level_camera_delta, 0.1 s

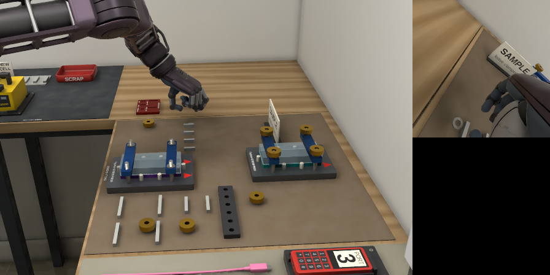R -53 498 1045, -1 100 -1, 99 1 -10, 15, tips 14 20 91, 14 59 92, 6 37 62, -8 33 55, -18 32 50. Base. Camera 537, -1 48 88, 100 2 0

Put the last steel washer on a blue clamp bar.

R506516508501502499500t500500500m500500500r500500499l500500500 B500500500
